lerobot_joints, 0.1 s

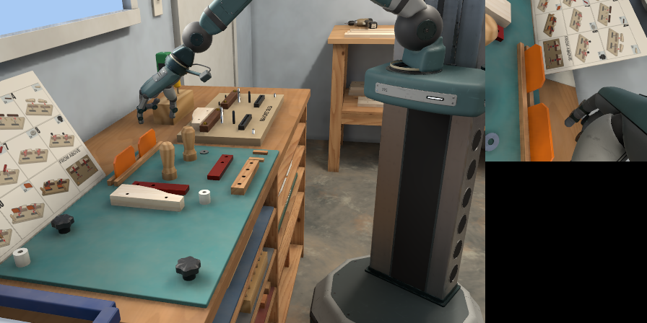R joints 43 46 87 7 -29, 555 -464 913, -12 -29 -95, 94 -34 -1, 46, tips 15 5 124, 15 89 126, 6 44 75. Torso joints 636. Base. Camera 1238 547 1284, -65 -66 -39, -70 71 -3
{"j1.pos": 42.9, "j2.pos": 45.8, "j3.pos": 86.6, "j4.pos": 7.4, "j5.pos": -29.4, "grip.pos": 48, "thumb_x.pos": 15.4, "thumb_y.pos": 5.0, "thumb_z.pos": 124.3, "index_x.pos": 15.4, "index_y.pos": 89.2, "index_z.pos": 125.5, "middle_x.pos": 6.2, "middle_y.pos": 43.7, "middle_z.pos": 74.6, "t1.pos": 635.9, "forward.pos": 0.0, "left.pos": 0.0, "turn_left.pos": 0.0}

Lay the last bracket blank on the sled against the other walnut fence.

{"j1.pos": 38.4, "j2.pos": 47.1, "j3.pos": 84.8, "j4.pos": 6.9, "j5.pos": -31.8, "grip.pos": 48, "thumb_x.pos": 15.4, "thumb_y.pos": 4.4, "thumb_z.pos": 124.4, "index_x.pos": 15.5, "index_y.pos": 88.9, "index_z.pos": 125.2, "middle_x.pos": 6.3, "middle_y.pos": 43.7, "middle_z.pos": 74.7, "t1.pos": 635.9, "forward.pos": 0.0, "left.pos": 0.0, "turn_left.pos": 0.0}
